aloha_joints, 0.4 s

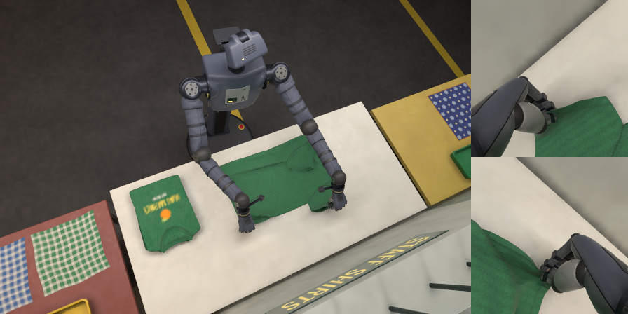R joints 55 4 -35 55 18 -67 20, 730 -86 29, -1 0 -100, 99 12 -1, 0, tips 15 36 125, 21 50 125, 3 49 125, -12 47 122, -28 49 109. L joints 58 24 -21 45 29 -62 3, 747 386 46, -1 0 -100, -99 -12 1, 0, tips 13 -40 124, 20 -50 125, 4 -50 125, -12 -47 122, -27 -49 109. Torso joints 657. Base. Camera 865 -364 1584, -31 19 -93, 27 96 11
[1.009, 0.428, -0.362, 0.777, 0.500, -1.090, 0.054, 0.00, 0.013, -0.040, 0.124, 0.020, -0.050, 0.125, 0.004, -0.050, 0.125, -0.012, -0.047, 0.122, -0.027, -0.049, 0.109, 0.958, 0.069, -0.609, 0.956, 0.322, -1.173, 0.356, 0.00, 0.015, 0.036, 0.125, 0.021, 0.050, 0.125, 0.003, 0.049, 0.125, -0.012, 0.047, 0.122, -0.028, 0.049, 0.109, 0.657, 0.000, 0.000, 0.000]

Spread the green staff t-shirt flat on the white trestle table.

[0.935, 0.491, -0.339, 1.025, 0.510, -1.244, 0.126, 0.00, 0.020, -0.075, 0.106, 0.019, -0.030, 0.116, 0.005, -0.040, 0.120, -0.012, -0.046, 0.122, -0.027, -0.049, 0.109, 0.935, 0.100, -0.603, 1.076, 0.324, -1.255, 0.373, 0.00, 0.020, 0.074, 0.106, 0.019, 0.029, 0.116, 0.005, 0.039, 0.120, -0.012, 0.046, 0.122, -0.028, 0.049, 0.109, 0.657, 0.000, 0.000, 0.000]
